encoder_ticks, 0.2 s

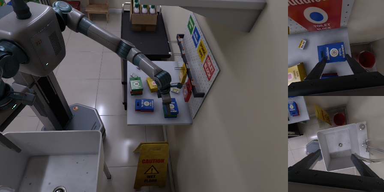R joints 2 114 21 119 -58 97 -145, 387 -463 406, 0 0 -100, 0 -100 0, 128. L joints 70 0 -57 49 39 -92 60, 817 40 73, 24 10 -97, 37 -93 -1, 83. Torso joints 767. Base. Camera 803 -638 974, -13 61 -78, 96 28 7
2075,3345,2284,3397,1390,3151,394,128,2841,2048,1402,2609,2495,1000,2734,83,767,0,0,2048

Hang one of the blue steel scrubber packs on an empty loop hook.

2075,3345,2284,3398,1391,3151,394,128,2830,2078,1396,2683,2491,983,2732,80,767,0,0,2048
